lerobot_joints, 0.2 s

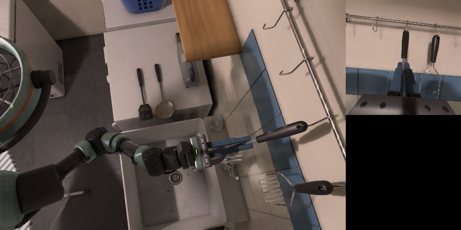R joints -44 60 50 106 -3 -47 139, 701 36 684, 98 -1 20, -1 -100 0, 8. Torso joints 805. Camera 497 -42 1278, 5 30 -95, 98 -18 0
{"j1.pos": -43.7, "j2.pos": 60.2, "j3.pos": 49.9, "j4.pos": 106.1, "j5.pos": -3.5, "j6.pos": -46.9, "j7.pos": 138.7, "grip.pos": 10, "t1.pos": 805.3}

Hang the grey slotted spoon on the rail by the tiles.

{"j1.pos": -39.4, "j2.pos": 53.9, "j3.pos": 47.2, "j4.pos": 99.9, "j5.pos": 10.4, "j6.pos": -33.0, "j7.pos": 134.4, "grip.pos": 0, "t1.pos": 805.5}
